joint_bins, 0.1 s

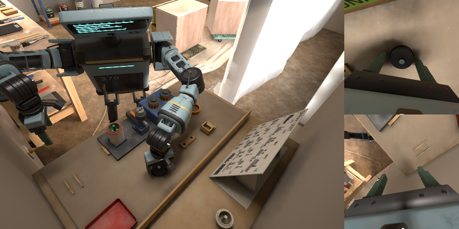R joints 148 43 -102 92 -69 98 127, 522 -254 234, 1 0 -100, 98 19 0, 83. L joints 127 18 -111 64 105 -77 54, 632 141 39, 1 0 -100, 19 -98 0, 79. Torso joints 394. Base. Camera 1036 79 835, -65 17 -74, 20 98 5

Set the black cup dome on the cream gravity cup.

128 128 128 128 128 128 128 193 128 128 128 128 128 128 128 184 128 128 128 128
